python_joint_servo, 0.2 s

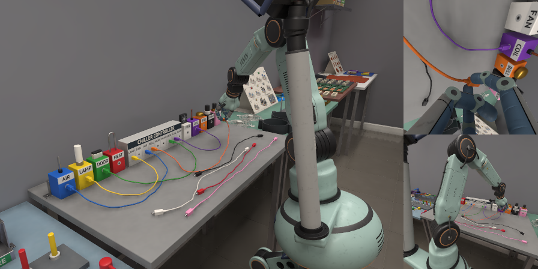R joints 31 5 114 11 24 -6, 436 -259 937, 39 -24 -89, 75 -47 46, 19, tips 0 28 100, 12 2 143, -12 1 144. Torso joints 149. Base. Camera -253 933 1354, 53 -77 -34, -82 -57 1
arm.servo_j([0.535, 0.081, 1.996, 0.190, 0.417, -0.097])
arm.gripper.move(0.019)
arm.move_thumb(0.000, 0.028, 0.100)
arm.move_index(0.012, 0.002, 0.143)
arm.move_middle(-0.012, 0.001, 0.144)
torso.move(0.149)
base.move(0.000, 0.000, 0.000)

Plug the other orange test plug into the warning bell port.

arm.servo_j([0.580, 0.159, 1.899, 0.434, 0.456, -0.496])
arm.gripper.move(0.004)
arm.move_thumb(0.000, 0.028, 0.101)
arm.move_index(-0.009, 0.001, 0.132)
arm.move_middle(0.008, 0.000, 0.133)
